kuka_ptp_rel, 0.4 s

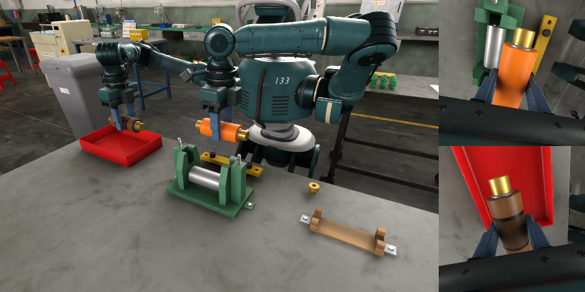R joints 130 62 -114 100 -70 98 -54, 432 -333 964, 0 1 -100, -100 0 0, 44. L joints 131 13 -108 85 -49 88 155, 427 15 1014, -1 -1 -100, -100 0 1, 43. Torso joints 246. Base. Camera 912 302 1294, -74 -45 -50, -51 86 -2

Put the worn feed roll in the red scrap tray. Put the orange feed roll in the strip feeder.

R: PTP_REL {A1 -0.36, A2 6.90, A3 -2.11, A4 -0.74, A5 -4.58, A6 0.28, A7 -7.24}
R: GRIP(33.6)
L: PTP_REL {A1 -0.09, A2 -0.15, A3 -0.02, A4 0.11, A5 -0.04, A6 -0.20, A7 0.18}
L: GRIP(33.5)
SET_torso({t1 1.1})
